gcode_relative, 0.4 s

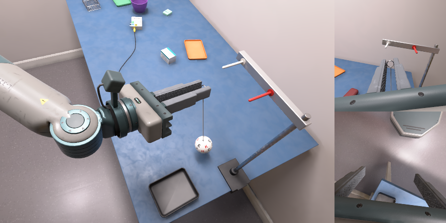R 473 -223 219, 0 0 -100, 0 100 0, 128. L 871 -136 360, 96 -23 -14, -18 -94 28, 19. Camera 613 -263 689, 42 34 -84, 72 -69 7

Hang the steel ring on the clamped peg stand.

T2 G91 G1 X5.5 Y-51.8 Z12.3 A2.6 B-6.3 C-4.3 S16.3
